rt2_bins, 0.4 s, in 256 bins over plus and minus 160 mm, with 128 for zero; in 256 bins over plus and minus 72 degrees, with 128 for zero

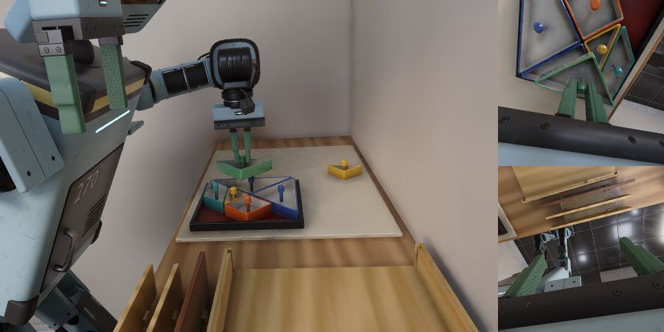R 281 -329 1230, 0 0 -100, 0 -100 0, 110. L 380 167 1013, 1 1 -100, -99 -11 -1, 14. Base. Camera 485 -786 1315, -9 94 -32, 100 7 -6

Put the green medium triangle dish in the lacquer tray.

0 128 128 128 128 128 128 0 95 55 128 128 127 70 236 128 128 128
